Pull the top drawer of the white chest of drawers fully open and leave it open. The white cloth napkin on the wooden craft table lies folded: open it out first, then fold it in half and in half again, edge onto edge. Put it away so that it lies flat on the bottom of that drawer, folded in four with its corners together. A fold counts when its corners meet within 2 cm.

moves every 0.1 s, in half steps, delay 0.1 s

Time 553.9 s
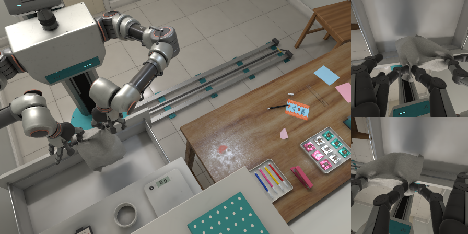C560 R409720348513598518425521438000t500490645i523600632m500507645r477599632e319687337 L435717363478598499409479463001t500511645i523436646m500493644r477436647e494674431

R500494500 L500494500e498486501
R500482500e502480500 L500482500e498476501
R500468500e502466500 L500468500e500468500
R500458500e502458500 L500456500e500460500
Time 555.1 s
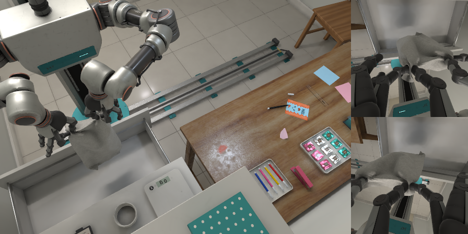C560 R409699348513598518425521438000t500490645i523600632m500507645r477599632e319667337 L435696363478598499409479463001t500511645i523436646m500493644r477436647e494654432

R500466500e500466500 L500466500e500464500
R500464500e502464500 L500464500e500466500
R500466500e502466500 L500466500e500466498
R500466500e500464500 L500466500e500464498
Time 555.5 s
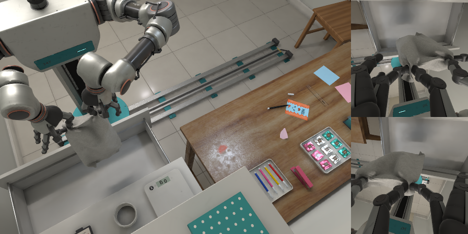C560 R409691348513598518425521438000t500490645i523600632m500507645r477599632e319660337 L435689363478598499409479463001t500511645i523436646m500493644r477436647e494646432

R500468500e500464500 L500468500e502464499
R500478500e499472498 L500478500e502472499
hold
hold
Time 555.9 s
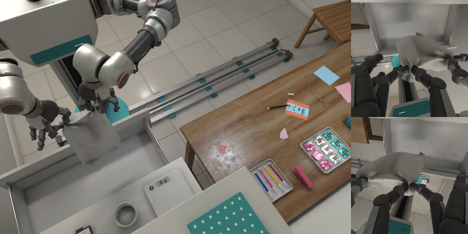C560 R409685348513598518425521438000t500490645i523600632m500507645r477599632e319653337 L435682363478598499409479463001t500511645i523436646m500493644r477436647e494639431

hold
hold
hold
L500498502
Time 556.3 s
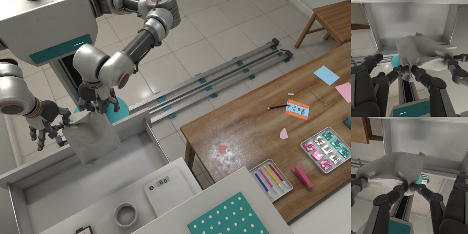C560 R409685348513598518425521438000t500490645i523600632m500507645r477599632e319652337 L435682363478598499409479463001t500511645i523436646m500493644r477436647e494639431

hold
hold
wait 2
R500496500 L500496500
R502484499493500496500 L505484497493500496500
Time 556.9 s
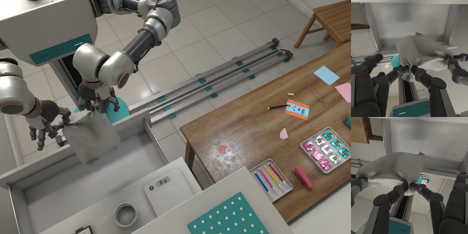C560 R409685348513598518425521438000t500490645i523600632m500507645r477599632e319652337 L435682363478598499409479463001t500511645i523436646m500493644r477436647e494639431

R507472496487500495500 L509472496485500492500
R511462497483500492500 L511462497484500490500
R511458497482500491500 L512458495482500489500
R510462494482500491500 L510460494482502489500
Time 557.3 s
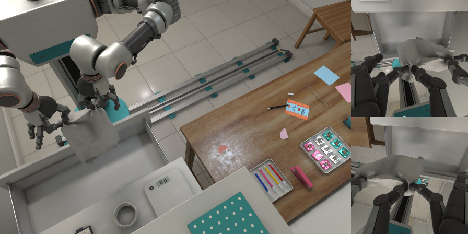C560 R410680347517598510425519436000t500490645i523600632m500507645r477599632e319649338 L437677362483598491408481465001t500511645i523436646m500493644r477436647e494635434

R510468494485500492500 L509468496485502492500
R507474496489500493500 L507474496487500493500
R505480495491502494500 L507480496491500496500
R503488497 L504488499495500497500
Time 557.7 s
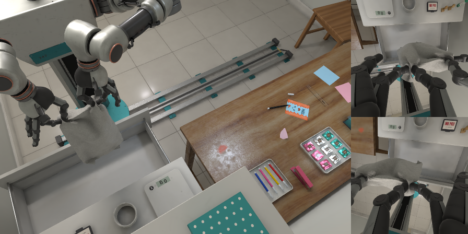C560 R412673346522598500426516434000t500490645i523600632m500507645r477599632e319645339 L439670361488597481407483467001t500511645i523436646m500493644r477436647e495630437

R502496500498500500500
R500500500
hold
hold
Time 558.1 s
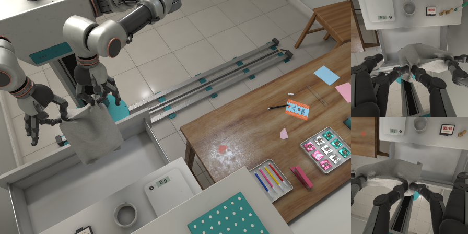C560 R413671346524597497426516434000t500490645i523600632m500507645r477599632e319645339 L440668361491597477407484468001t500511645i523436646m500493644r477436647e495629438

hold
hold
B500501500
B500506500
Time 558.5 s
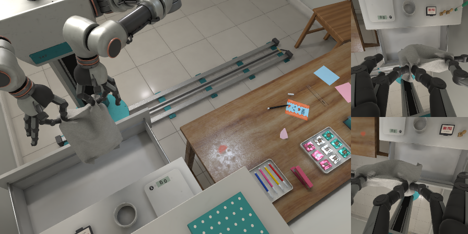C560 R413671346524597497426516434000t500490645i523600632m500507645r477599632e319645339 L440668361491597478407484468001t500511645i523436646m500493644r477436647e495629438

B500514500
B500522500
L507500504500500502500 B501530500
B501537500
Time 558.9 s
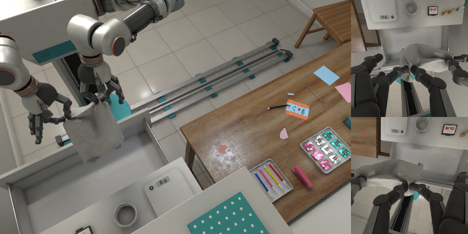C560 R417671348524597497426516434000t500490645i523600632m500507645r477599632e324645342 L444668363491597478407484468001t500511645i523436646m500493644r477436647e499629441

L504500499 B500544500
B500550500
B500555500
B500560501
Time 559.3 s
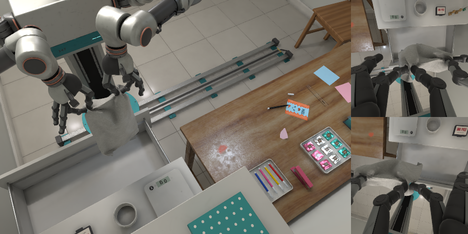C560 R434671357524597497426516434000t500490645i523600632m500507645r477599632e340645351 L460668372490597478407483468001t500511645i523436646m500493644r477436647e516629449

B500564501
B500567500
B500569500
B501570500
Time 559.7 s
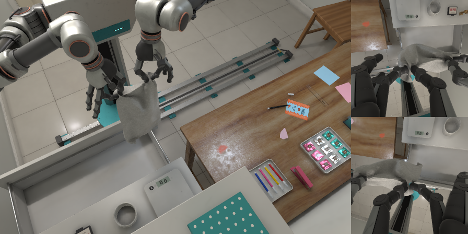C560 R458671371524597497426516434000t500490645i523600632m500507645r477599632e365645364 L485668386490597478407483468001t500511645i523436646m500493644r477436647e540629463

B501570500
B500569500
B500568501
B500565501
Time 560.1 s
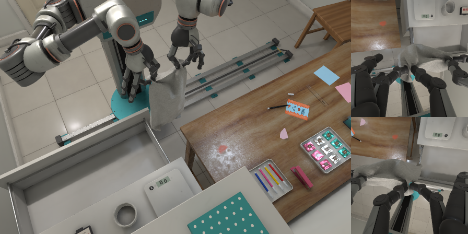C560 R485671386524597497426516434000t500490645i523600632m500507645r477599632e392645379 L512668401490597478407483468001t500511645i523436646m500493644r477436647e567629478

B500561500
B501557500
B501552500
B500547500
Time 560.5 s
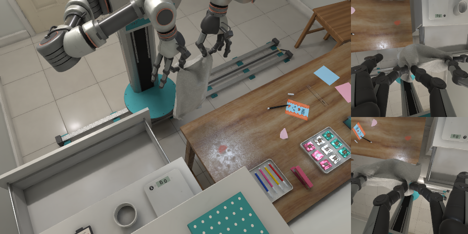C560 R510671400524597497427516434000t500490645i523600632m500507645r477599632e416645392 L536668414490597477407483468001t500511645i523436646m500493644r477436647e591629492

B500540500
B500533500
B500525500
B500517500
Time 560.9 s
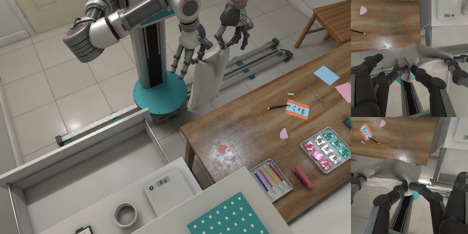C560 R524671408523597497427515434000t500490645i523600632m500507645r477599632e432645401 L551668423490597477407483468001t500511645i523436646m500493644r477436647e607629501

B500509501
hold
hold
R498500500
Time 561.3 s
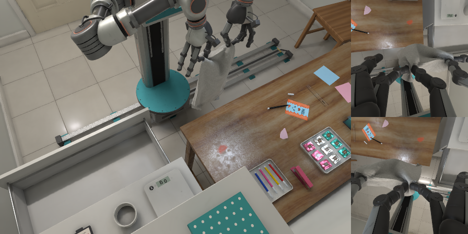C560 R530671411523597497427516434000t500490645i523600632m500507645r477599632e436645403 L557668426490597477407483467001t500511645i523436646m500493644r477436647e611629503

hold
hold
hold
hold
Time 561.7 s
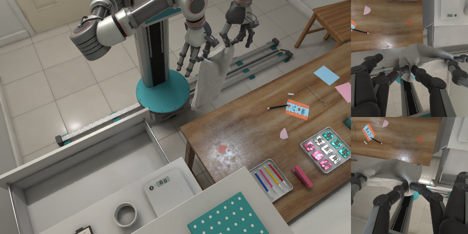C560 R530671411524597497427516434000t500490645i523600632m500507645r477599632e436645403 L556668425490597478407483467001t500511645i523436646m500493644r477436647e611629503

hold
hold
hold
hold
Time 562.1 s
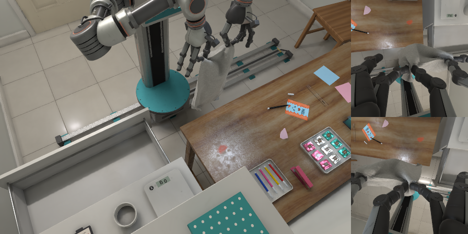C560 R530671411524597497427516434000t500490645i523600632m500507645r477599632e436645403 L556668425490597478407483467001t500511645i523436646m500493644r477436647e611629503

hold
hold
hold
hold
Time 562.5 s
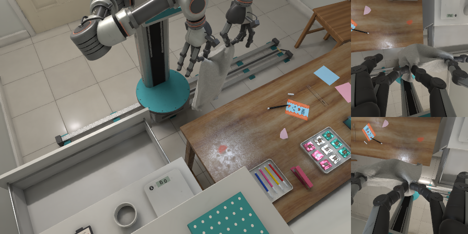C560 R530671411524597497427516434000t500490645i523600632m500507645r477599632e436645403 L556668425490597478407483467001t500511645i523436646m500493644r477436647e611629503

hold
hold
hold
hold
R511502480495500497500 L511502480495500497500
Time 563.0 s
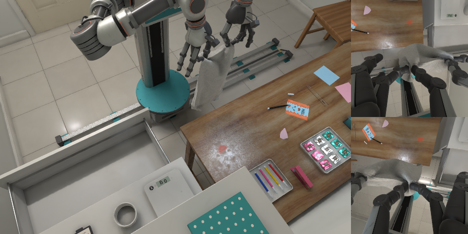C560 R530671411524597497427516434000t500490645i523600632m500507645r477599632e436645403 L556668425490597478407483467001t500511645i523436646m500493644r477436647e611629503

R525504459489502495500 L525504459489500493500
R534506445487502493500 L532506444487498493500
R538506439485502492500 L536506439485498492500
R536506439483502492500 L536506439484498490500
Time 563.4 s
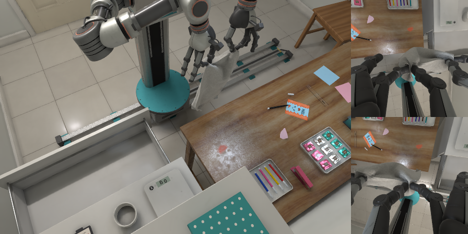C560 R534671403527596491427514433000t500490645i523600632m500507645r477599632e438646403 L561669418494596472407485468001t500511645i523436646m500493644r477436647e610630502

R535506441483502492500 L536504439484498490500
R535506441483502492500 L535504441483498492500
R538506439482502491500 L536506439483500492500
R538510439482502491500e516508500 L538510439484500490500
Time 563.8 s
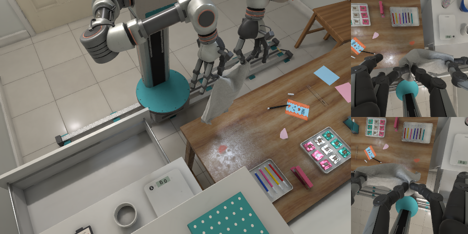C560 R542673390532593480427511433000t500490645i523600632m500507645r477599632e443648403 L569670404501592461406487468001t500511645i523436646m500493644r477436647e608632498

R537516441484502490500e515510499 L538514439484498490500
R534524445486502490500 L533524442485498492500
R529536448487502493500 L529534448487498493500
R526550455489500495500 L526548455489498493500
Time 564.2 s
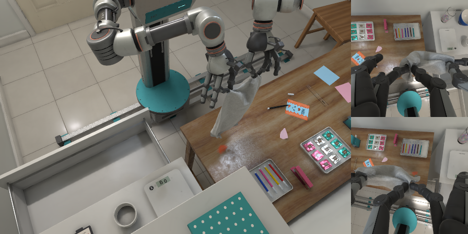C560 R551676377537588469426508433000t500490645i523600632m500507645r477599632e447651403 L577673391507588452405490469001t500511645i523436646m500493644r477436647e606635494

R522560462491500496500 L519558464491498496500
R521560466491502496500 L517560465491498496500
R519560466491502494500 L519560464491500496500
R519560464491502494500e509532498 L519558464491500496500
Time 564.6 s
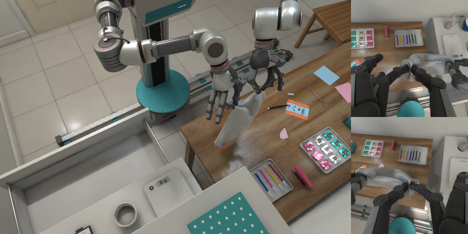C560 R556688367539584463426505433000t500490645i523600632m500507645r477599632e450659402 L582685382511584447405492468001t500511645i523436646m500493644r477436647e606642491

R520560462491502496500 L522558462491498496500
R521558464491500496500 L520560462491498494500
R521560464493500496500 L519560464493498494500
R519558464493502496500 L519558464493498496500
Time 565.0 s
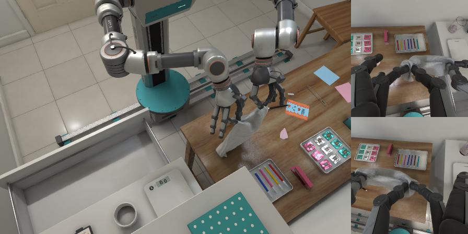C560 R561701359542580458426503433000t500490645i523600632m500507645r477599632e453666402 L587698374514580442405494468001t500511645i523436646m500493644r477436647e604650487

R519558466493502496500 L519558466493500496500
R515564471495502497500e515536506 L515562471495500497500
R509566482e509530504 L511566482
R497560505502500500500 L497562505501500502500e500520498
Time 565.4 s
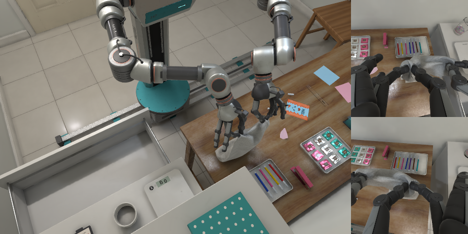C560 R565714352543577454425502434000t500490645i523600632m500507645r477599632e458675403 L591711366517577439405495468001t500511645i523436646m500493644r477436647e601659482

R483556529507498504500 L485554529507500506500e513510507
R475548543511498505500 L477548544511502507500
R473544549513498505500 L473546549513502507500
R473544549515498508500 L475544550515502508500
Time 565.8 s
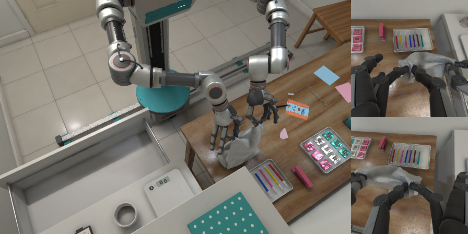C560 R562727356542580458426504433000t500490645i523600632m500507645r477599632e455680403 L589724371514580442405493468001t500511645i523436646m500493644r477436647e603663483

R473546549515498508500 L473544549515502508500
R474544547515498508500 L473544549516502510500
R473544549517498508500e484508498 L473544549516502510500
R474544547518498509500e486506499 L474546547516502510500
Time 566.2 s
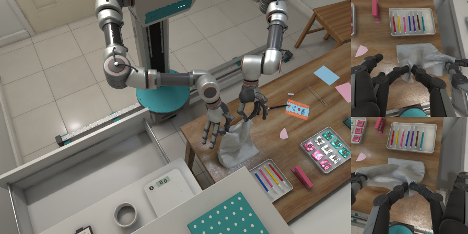C560 R556737367538586467426507433000t500490645i523600632m500507645r477599632e450684403 L583734382508586450406491469001t500511645i523436646m500493644r477436647e607665486

R474546545518498509500e490510500 L476546546516502510500
R477550544518496509500 L476548546518502511500
R477550544518496511500 L477552544520502511500
R475550541520498511500 L478552540520502511500
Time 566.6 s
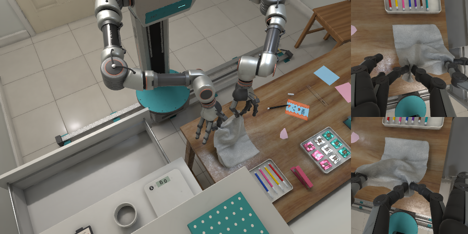C560 R550747378533592479427511433000t500490645i523600632m500507645r477599632e446687402 L577744392501592461406487469001t500511645i523436646m500493644r477436647e609670488

R478550538520500509500 L480552538520502511500
R481548534520500509500 L481546534518500511500
R485542529517498508500 L484540531516500510500
R486534523513498507500 L488534524513502507500
